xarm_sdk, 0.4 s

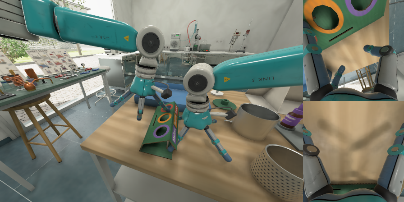R 433 -72 -2, 0 -15 -99, -67 73 -11, 126, tips 0 -105 99, 104 0 100, 0 105 98, -105 0 99. L 441 128 78, -5 17 -98, -96 -27 1, 66, tips 0 40 120, 101 0 104, 0 -40 120, -95 0 110. Base. Head 13 30. Camera 162 21 288, 84 20 -50, 23 -97 0
right.set_servo_cartesian([432.8, -71.7, -1.9, -173.7, -5.9, -138.3])
right.set_gripper_position(850)
right.move_thumb(0.0, -105.0, 98.9)
right.move_index(103.9, 0.0, 100.4)
right.move_middle(0.0, 105.4, 98.3)
right.move_ring(-105.1, 0.0, 98.7)
left.set_servo_cartesian([440.5, 128.5, 77.5, 179.5, 10.0, -74.3])
left.set_gripper_position(448)
left.move_thumb(0.0, 39.6, 119.9)
left.move_index(101.0, 0.0, 103.6)
left.move_middle(0.0, -40.3, 120.1)
left.move_ring(-95.2, 0.0, 109.5)
base.move(0.0, 0.0, 0.0)
head.move(13.2, 30.1)

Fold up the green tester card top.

right.set_servo_cartesian([431.2, -73.1, -11.5, -171.5, -8.6, -138.9])
right.move_thumb(0.0, -105.0, 98.7)
right.move_index(105.1, 0.0, 99.2)
right.move_middle(0.0, 105.3, 97.4)
right.move_ring(-107.7, 0.0, 95.3)
left.set_servo_cartesian([440.7, 130.4, 74.1, 179.3, 11.1, -74.4])
left.set_gripper_position(447)
left.move_thumb(0.0, 39.0, 119.5)
left.move_index(104.8, 0.0, 96.9)
left.move_middle(0.0, -40.4, 120.4)
left.move_ring(-97.1, 0.0, 107.4)
base.move(0.1, 0.0, 0.0)
